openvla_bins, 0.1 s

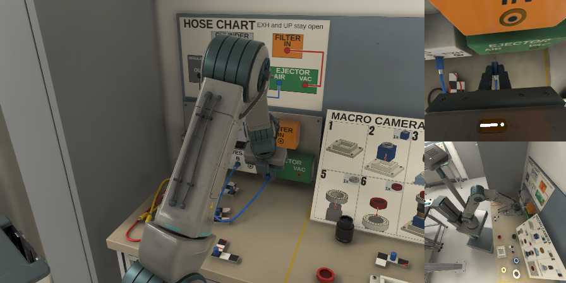R 169 98 1117, 22 61 76, 91 15 -38, 13. Base. Camera 1490, -4 -90 -43

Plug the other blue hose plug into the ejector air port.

129 127 129 128 128 128 0 128 128 128
